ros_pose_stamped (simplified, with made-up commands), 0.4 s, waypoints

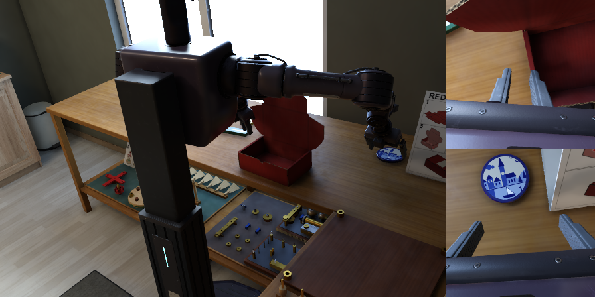R 561 -481 872, 46 -8 -88, -18 -98 0, 110. L 461 38 916, 29 -1 -96, -47 -88 -13, 26. Base. Camera -850 -781 1723, 70 51 -49, 53 -84 -12
right_pose: {position: {x: 0.5608, y: -0.4808, z: 0.8719}, orientation: {x: 0.966, y: -0.085, z: 0.241, w: 0.022}}
right_gripper: {position: 0.1100}
left_pose: {position: {x: 0.4607, y: 0.0380, z: 0.9160}, orientation: {x: -0.958, y: 0.248, z: -0.142, w: 0.031}}
left_gripper: {position: 0.0262}
base: {forward: 0.0000, left: 0.0000, turn_left: 0.000}

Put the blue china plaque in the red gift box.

right_pose: {position: {x: 0.5580, y: -0.4812, z: 0.8735}, orientation: {x: 0.966, y: -0.086, z: 0.242, w: 0.022}}
left_pose: {position: {x: 0.4586, y: 0.0376, z: 0.9176}, orientation: {x: -0.957, y: 0.252, z: -0.142, w: 0.029}}
base: {forward: 0.0097, left: -0.0009, turn_left: 0.046}
